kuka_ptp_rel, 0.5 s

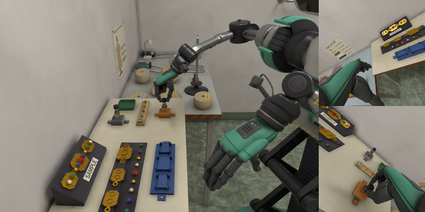R joints 126 94 -125 122 -124 61 -126, 464 -397 901, -1 0 -100, 96 -28 -1, 5, tips 14 33 124, 16 61 125, 7 44 64, -10 41 57, -22 41 51. L joints 58 55 -38 133 51 -98 55, 457 179 994, 0 0 -100, -100 0 0, 96, tips 15 12 123, 21 -106 124, 4 -106 125, -12 -107 122, -28 -104 102. Torso joints 226. Base. Camera 696 551 1388, -19 -86 -47, -97 24 -5

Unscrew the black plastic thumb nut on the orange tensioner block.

R: PTP_REL {A1 -0.20, A2 0.86, A3 0.40, A4 -0.10, A5 0.78, A6 -0.93, A7 -2.43}
R: GRIP(0.0)
R: SET_middle({middle_x 0.1, middle_y 1.0, middle_z -1.4})
R: SET_ring({ring_x 0.1, ring_y 0.9, ring_z -1.0})
L: PTP_REL {A1 0.09, A2 0.03, A3 0.07, A4 0.20, A5 0.11, A6 -0.17, A7 0.11}
